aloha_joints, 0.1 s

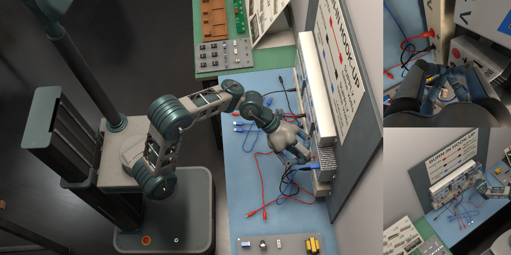R joints 54 -91 19 106 49 24 51, 635 -64 194, 62 -39 -68, 42 -57 71, 9, tips 0 -16 154, 8 0 151, 0 12 152, -11 0 153. Torso joints 527. Base. Camera 469 -580 1377, -15 48 -87, 99 3 -16
[0.942, -1.596, 0.340, 1.848, 0.849, 0.420, 0.895, 0.05, 0.000, -0.016, 0.154, 0.008, 0.000, 0.151, 0.000, 0.012, 0.152, -0.011, 0.000, 0.153, 0.527, 0.000, 0.000, 0.000]

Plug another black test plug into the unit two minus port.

[0.927, -1.577, 0.345, 1.825, 0.855, 0.445, 0.879, 0.00, 0.000, -0.010, 0.151, 0.002, 0.000, 0.147, 0.000, 0.003, 0.146, 0.000, 0.000, 0.146, 0.527, 0.000, 0.000, 0.000]
